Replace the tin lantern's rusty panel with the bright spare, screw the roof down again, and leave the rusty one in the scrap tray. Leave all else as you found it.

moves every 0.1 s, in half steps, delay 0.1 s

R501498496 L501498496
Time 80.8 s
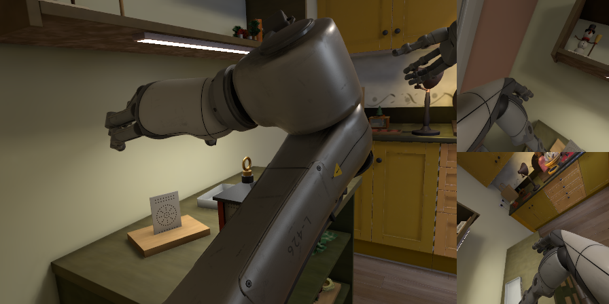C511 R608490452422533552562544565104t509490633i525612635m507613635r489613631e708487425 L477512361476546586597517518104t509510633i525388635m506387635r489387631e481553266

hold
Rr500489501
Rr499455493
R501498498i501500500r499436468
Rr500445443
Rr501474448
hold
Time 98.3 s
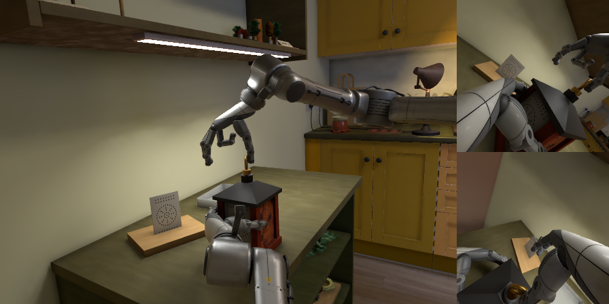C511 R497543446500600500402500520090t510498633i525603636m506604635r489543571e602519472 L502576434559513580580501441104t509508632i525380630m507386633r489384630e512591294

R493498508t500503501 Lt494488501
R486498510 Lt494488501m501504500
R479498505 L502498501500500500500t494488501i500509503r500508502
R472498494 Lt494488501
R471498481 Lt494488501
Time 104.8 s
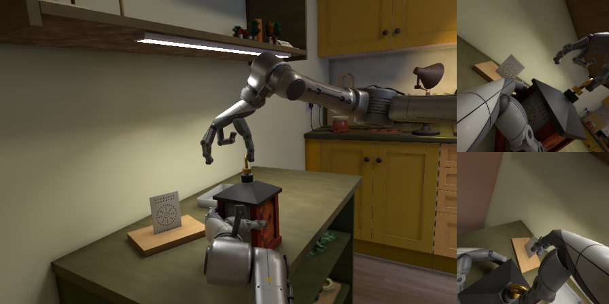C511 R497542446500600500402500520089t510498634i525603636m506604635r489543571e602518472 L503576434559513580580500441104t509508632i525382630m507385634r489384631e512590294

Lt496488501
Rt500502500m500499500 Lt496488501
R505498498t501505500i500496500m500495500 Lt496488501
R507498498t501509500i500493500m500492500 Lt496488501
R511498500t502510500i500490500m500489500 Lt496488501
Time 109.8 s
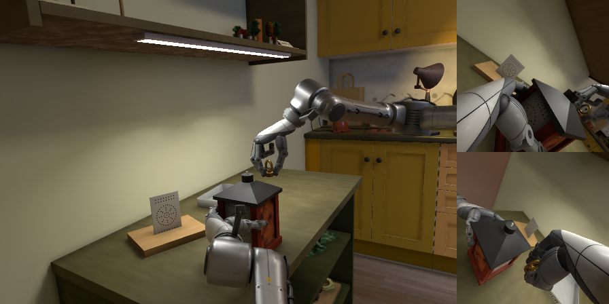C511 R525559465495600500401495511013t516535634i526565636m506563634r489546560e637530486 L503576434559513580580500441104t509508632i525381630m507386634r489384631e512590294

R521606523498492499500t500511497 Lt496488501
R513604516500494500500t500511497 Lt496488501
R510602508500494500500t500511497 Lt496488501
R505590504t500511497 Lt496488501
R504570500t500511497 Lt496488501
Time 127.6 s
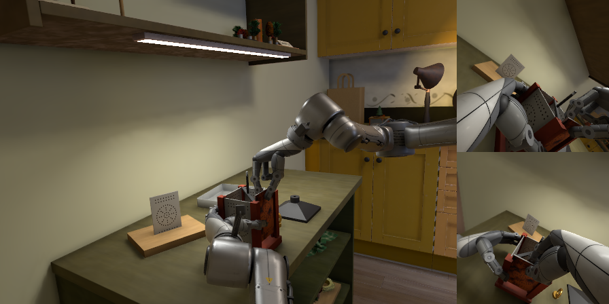C511 R518563437484598486419495558000t518544634i525558635m507558635r489544565e618542478 L503576434559513580580500441104t509508632i525381630m507386633r489384630e512590294

R503430499t502518492r500501497 Lt496488501
R503426499t501518492r500501497 Lt496488501m499505501r501508502
R503424499t501518493e485450501 Lt496488501
R503424499t501518493r500501499e489444502 Lt496488501
R503426499t501518493r500501499e487450500 Lt496488501
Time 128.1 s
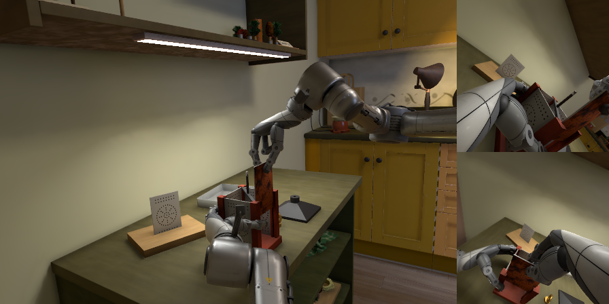C511 R518545437484598486419495558000t518544634i525558635m507558635r489545561e615532478 L503576434559513580580500441104t509508632i525381630m507386634r489384630e512590294

R503430499t501518493e488458498 Lt496488501r500508502
R503444499t501518493 Lt496488501
R503462499t501518493 Lt496488501
R503480499t501518493 Lt496488501
Rt501518493 Lt496488501
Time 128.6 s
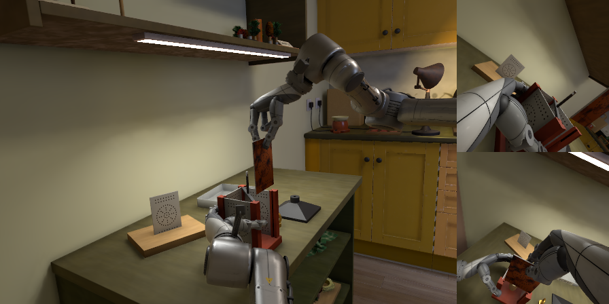C511 R518532437484598486419495558000t518544634i525558635m507558635r489546560e612521478 L503576434559513580580500441104t509508632i525381630m506386634r489384630e512590294

Rt501518493 Lt496488501
Rt501518493 Lt496488501
Rt501518493 Lt496488501
R510492508501498503500t501518493 Lt496488501
R520484522503498503500t501518493 Lt496488501
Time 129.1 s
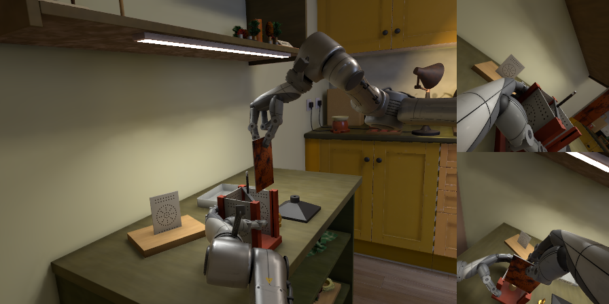C511 R518531437484598486418495558000t518544634i525558635m507558635r489546560e612521478 L503576434559513580580500441104t509508632i525381630m506386634r489384630e512590294

R531476548504498506500t501518493 Lt496488501
R538472571505496510500t501518493 Lt496488501
R534476592506496513500t501518493 Lt496488501
R526486603506496513500t501518493 Lt496488501
R509500608507496511500t501518493 Lt496488501m501505501
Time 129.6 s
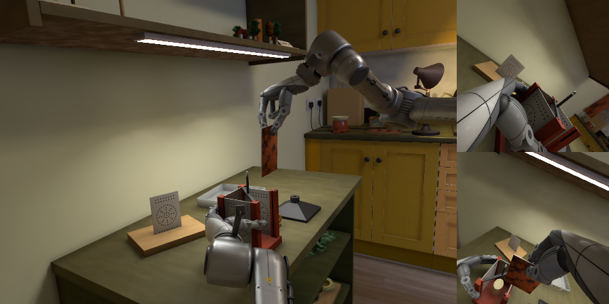C511 R525526453477597489418486555000t518544634i525558635m507558635r489546560e626521483 L503576434559513580580500441104t509508632i525381630m506386634r489384630e512590294

R499512608507496511500t501518493 Lt496488501
R489522605508496514500t501518493 Lt496488501
R484528603508496514500t501518493e535530504 Lt496488501
R477532598508498514500t501518493 Lt496488501
R471536596508498514500t501518493 Lt496488501
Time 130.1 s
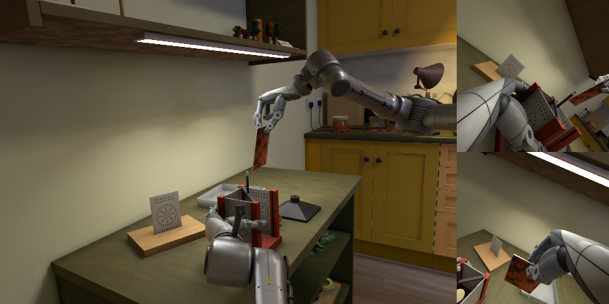C511 R523531481468594494417475550000t518544634i525558635m507558635r489546560e639528486 L503576434559513580580500441104t509508632i525381630m507386634r489384630e512590294

R468542593508496514500t501518493 Lt496488501
R464544591508496514500t501518493 Lt496488501
R461548588508496514500t501518493 Lt496488501
R460548585507498515500t501518493 Lt496488501m500505500
R456552584507498515500t500518493 Lt496488501
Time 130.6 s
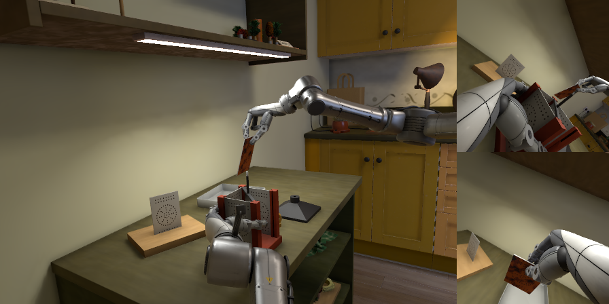C511 R514542505458591498419463545000t518544634i525558635m507558635r489546560e639536485 L503576434559513580580500441104t509508632i525381630m507386634r489384630e512590294

R455554581508496514500t500518493 Lt496488501
R452556578508496514500t500518493m499493497 Lt496488501
R452556574508498514500t500518493 Lt496488501
R454556562507498511500t500518493 Lt496488501
R460554549505498510500t500518493 Lt496488501
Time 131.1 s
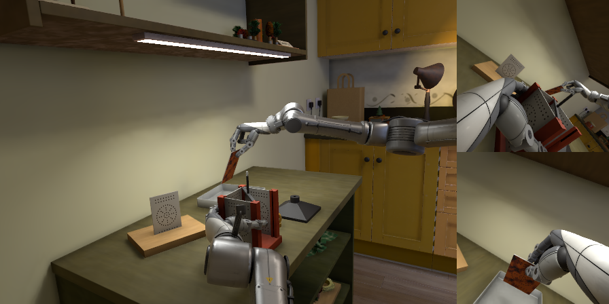C511 R502556527448586501422452540000t518544634i525558635m507558635r489546560e629542482 L503576434559513580580500441104t509508632i525381630m507386633r489384630e512590294

R472544530t500518493 Lt496488501
R483530513503500503500t500518493 Lt496488501
R492512499t500518493 Lt496488501
R498502495t500518493 Lt496488501
Rt500518493 Lt496488501
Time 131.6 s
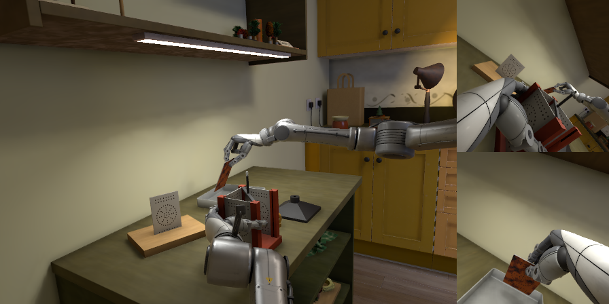C511 R496565533445584502423449538000t518544634i525558635m507558635r489546560e619543478 L503576434559513580580500441104t509508632i525381630m507386633r489384630e512590294

Rt500518493 Lt496488501
Rt500518493 Lt496488501
Rt500518493 Lt496488501m499504501
R502496494t500518493 Lt496488501
Rt500518493 Lt496488501
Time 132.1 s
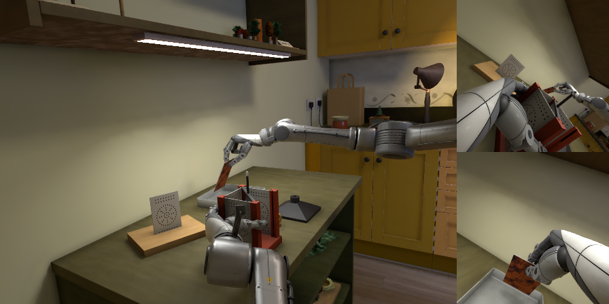C511 R496565533445584502423449539000t518544634i525558635m507558635r489546560e619543478 L503576434559513580580500441104t509508632i525381630m507386634r489384630e512590294

R502496494t500518493 Lt496488501
Rt500518493 Lt496488501
Rt500518493 Lt496488501
Rt500518493 Lt496488501
R501500496t500518493 Lt496488501
R500506496501502503500t500518493 Lt496488501
R497516497503502503500t499518493 Lt496488501
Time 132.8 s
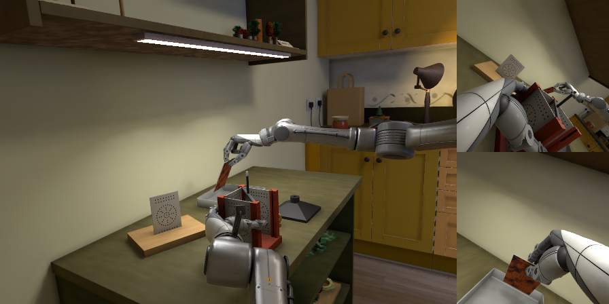C511 R496565533445584503423449539000t518544634i525558635m507558635r489546560e619543478 L503576434559513580580500441104t509508632i525381630m506386634r489384630e512590294

R492530499505502504500t499518493e483512489 Lt496488501
R491536501t499518493 Lt496488501
R492536499501502503500t499518493 Lt496488501
R496526499t499518493 Lt496488501
R501516498t499518493 Lt496488501
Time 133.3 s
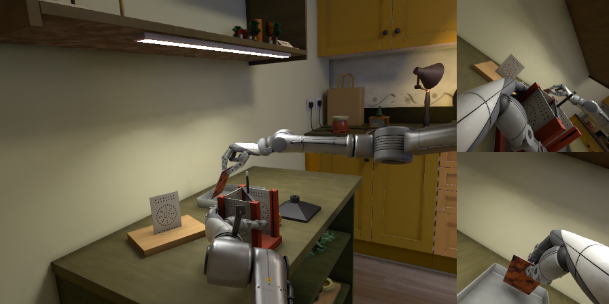C511 R494574534443582505425446539000t518544634i525558635m507558635r489546560e617547476 L503576434559513580580500441104t509508632i525381630m506386634r489384630e512590294

R504506495501500498500t499510496i499495498m499496498 Lt496488501
R509502493498500493500t500501500i500499500m500499500 Lt496488501
R514504490494500487500t500499500i500501500m500501500 Lt496488501
R519508488491500484500 Lt496488501
R521514484490500481500 Lt496488501
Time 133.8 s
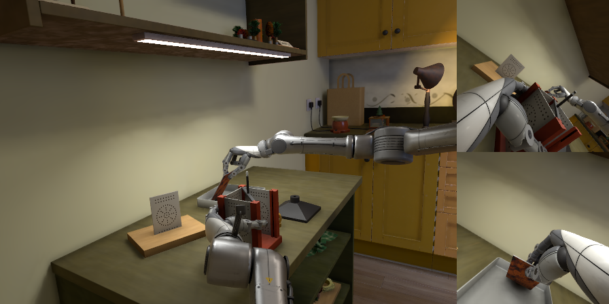C511 R495577533448585503422451540000t517542634i525559636m507559635r489546560e617547476 L503576434559513580580500441104t509508632i525381630m506386634r489384630e512590294

R523518485489500479500 Lt496488501
R519522488489500477500t500499500i500503500m500503500 Lt496488501
R519524490489500477500t499495499i500506500m500507500r500499503 Lt496488501
R517528489489500477500t500498499i500503500m500503500 Lt496488501m500505500
R514530490489500477500t499495499i500504500m500506500r500498505 Lt496488501
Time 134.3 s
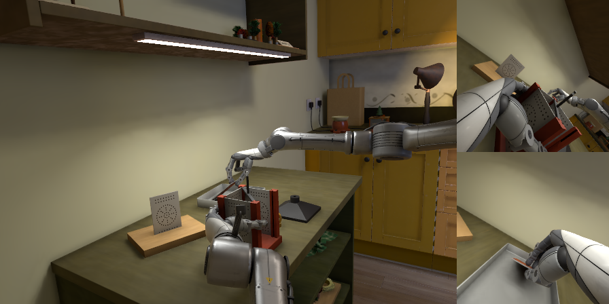C511 R500583530465593494415471544009t517538634i525563635m507564635r489546561e616544477 L503576434559513580580500441104t509508632i525381630m506386634r489384630e512590294

R512534492491500479500t500497500m500502500r500499505 Lt496488501
R510534491491500479500t500496499i500505500m500505500r500499506 Lt496488501m500505501
R508532495492502482500t500500499r500499505 Lt496488501
R506528496493500485500t500500498i500506500m499505500r500499504 Lt496488501
R507520494494500487500t500501498i500506500m499506500 Lt496488501
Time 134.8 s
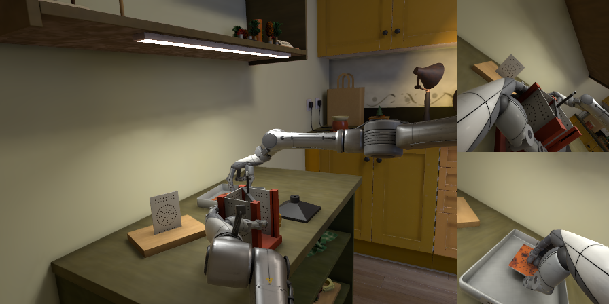C511 R503592529480597487412488546029t514525635i525568635m507572635r489544569e608541473 L503576434559513580580500441104t509508632i525381630m507386634r489384630e512590294

R512510492t501502498m499504500 Lt496488501
R515498488t500500501m500501500r500500501 Lt496488501
R519496490m500498500 Lt496488501
R514496490 Lt496488501
Lt496488501
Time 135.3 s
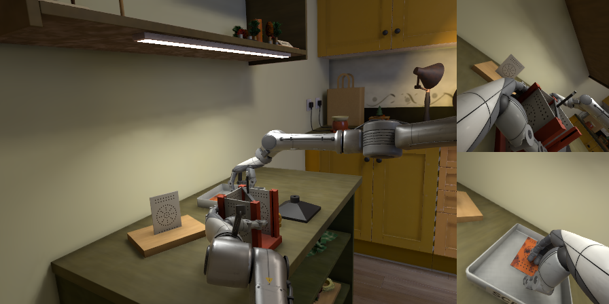C511 R505594528485598485412493546031t515527634i525573635m506575635r489543571e607541473 L503576434559513580580500441104t509508632i525381630m507386634r489384630e512590294

R504496495 Lt496488501
Lt496488501
Lt496488501
Lt496488501
Lt496488501
R505496498 Lt496488501
Lt496488501
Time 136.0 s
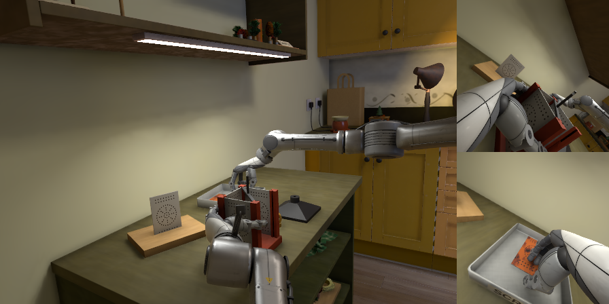C511 R506594527485598485412493546030t515528634i525574635m506574635r489543571e609542473 L503576434559513580580500441104t509508632i525381630m507386634r489384630e512590294

Lt496488501
Lt496488501
Lt496488501
Rt500498500i500502500m500501501 Lt496488501
R503486497t499496500i500504500m500503501 Lt496488501
R502470494t500502500i500499500m500499500 Lt496488501
R497444490499502502500t501506500i500496500m500495500 Lt496488501
R492424482499504502500t501506500e503466510 Lt496488501
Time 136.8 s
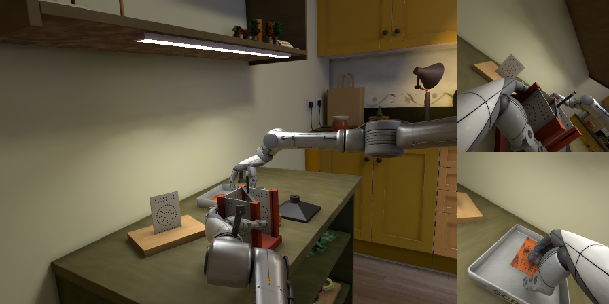C511 R506592528485598485412493546035t514525634i525576635m506576636r489543571e609541474 L503576434559513580580500441104t509508632i525381630m507386634r489384630e512590294

R478416466499508502500t501505500i500495500m500495500 Lt496488501
R465420451497512501500t501504500i500495500m500495500 Lt496488501
R451430435495516502500t500501500i500498500m500499500 Lt496488501
R443440428495516502500t500505499i500498500m500497499r500500499 Lt496488501
R439448422497516503500t500501500m500499500r500501500 Lt496488501
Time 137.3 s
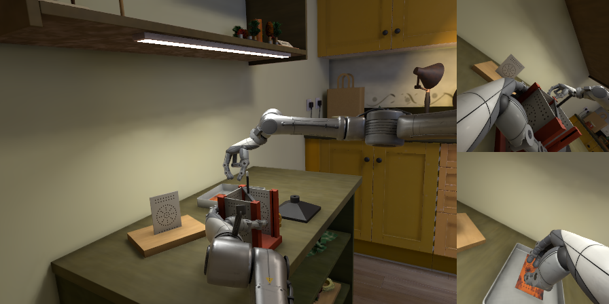C511 R498573519482597484416493554018t516533634i525568635m506568635r489543571e610533476 L503576434559513580580500441104t509508632i525381630m507386634r489384630e512590294

R435454421497516503500t500505499i500498499m500497499r500500499 Lt496488501
R435458421497516503500t501511497i500494498m500495498r500500498e442482466 Lt496488501
R434462418495516502500t500499500i500499500m501500500r500500501e438478460 Lt496488501
R434464418495516502500r500500501 Lt496488501
R432468418497516503500 Lt496488501
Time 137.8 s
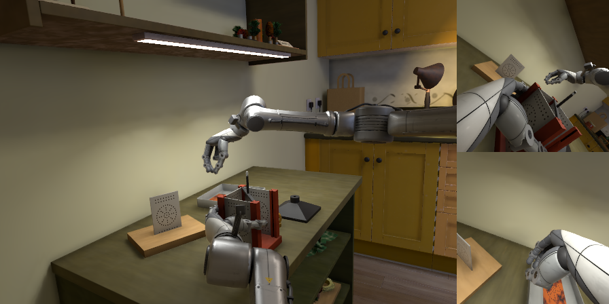C511 R481562499477596484425493566006t517542632i525564634m507564634r489543570e599529470 L503576434559513580580500441104t509508632i525381630m507386634r489384630e512590294

R432474418497516503500m500501501 Lt496488501
R431478415497516503500 Lt496488501
R432482418497518503500 Lt496488501
R432488418497518503500 Lt496488501
R440504425497516503500 Lt496488501
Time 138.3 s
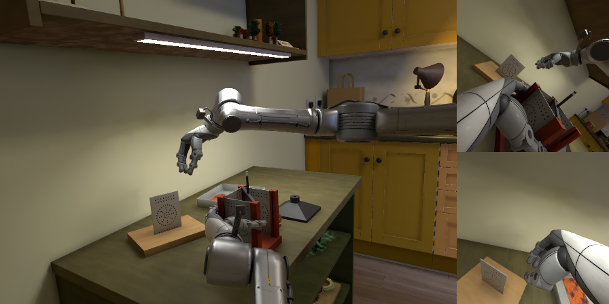C511 R463556479473595484435495576015t516535634i525566635m507567636r489544571e581525454 L503576434559513580580500441104t509508632i525381630m507386634r489384630e512590294

R450518435499512504500 Lt496488501
R467526458499508504500 Lt496488501
R485524477499506502500 Lt496488501
Lt496488501
R505502498 Lt496488501
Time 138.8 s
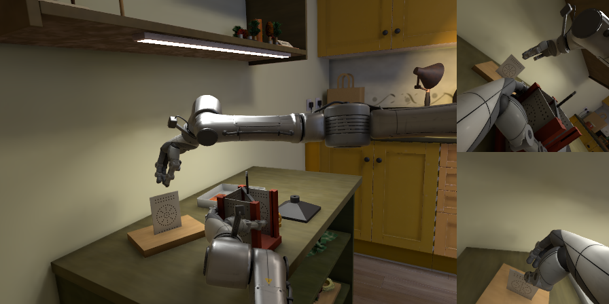C511 R450560465470594484443495582015t516535634i525566635m507567636r489544571e569525436 L502576434559513580580500441104t509508632i525381630m507386634r489384630e512590294

Lt496488501
Lt496488501
Lt496488501
R507498498 Lt496488501
R507500498m500499499 Lt496488501
R509508499t500504499i500499500m500497499r500500499 Lt496488501
